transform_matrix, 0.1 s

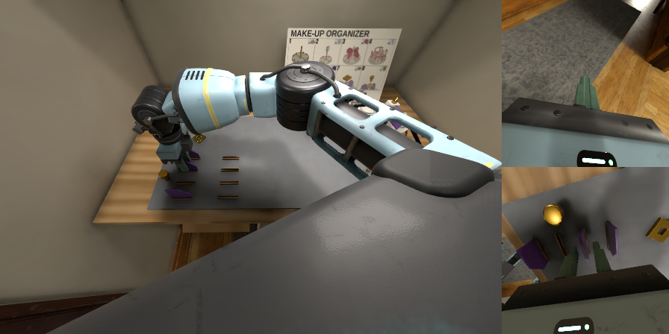R 551 29 853, 0 0 -100, 91 -42 0, 28. L -161 267 388, -82 0 -57, 0 100 0, 0. Base. Head -25 56. Camera 182 -30 1290, 51 -24 -83, -42 -91 0
right matrix: 0.415 0.910 0.001 0.551 0.910 -0.415 0.004 0.029 0.004 -0.001 -1.000 0.853; gripper: 0.028
left matrix: -0.571 0.005 -0.821 -0.161 0.005 1.000 0.003 0.267 0.821 -0.002 -0.571 0.388; gripper: 0.000
base: 0.000 0.000 0.000
head: -0.437 0.977

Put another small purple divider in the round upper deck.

right matrix: 0.415 0.910 0.002 0.551 0.910 -0.415 0.005 0.029 0.005 0.000 -1.000 0.851
